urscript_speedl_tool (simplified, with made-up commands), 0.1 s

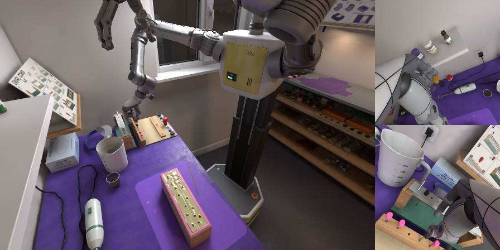R -318 562 836, -4 100 -2, -89 -4 -45, 9, tips 16 33 134, 16 68 136, 7 47 78, -11 44 71. L -149 80 494, 0 100 0, 75 0 67, 104, tips 9 10 133, 25 -112 135, 6 -113 135, -11 -113 131. Base. Camera 687, -1 58 82, 100 1 0

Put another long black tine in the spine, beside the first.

right: speedl(in_tool([-0.040, -0.079, 0.028, 0.00, 0.00, 0.00]), a=5)
right: rq_move(232)
right: set_thumb([0.000, 0.000, 0.000])
right: set_index([0.000, 0.000, 0.000])
right: set_middle([0.008, -0.002, 0.012])
right: set_ring([0.000, 0.000, 0.000])
left: speedl(in_tool([0.000, 0.000, 0.000, 0.00, 0.00, 0.00]), a=5)
left: rq_move(0)
left: set_thumb([0.000, 0.000, 0.000])
left: set_index([0.000, 0.000, 0.000])
left: set_middle([0.000, 0.000, 0.000])
left: set_ring([0.000, 0.000, 0.000])
set_base([0.000, 0.000, 0.00])
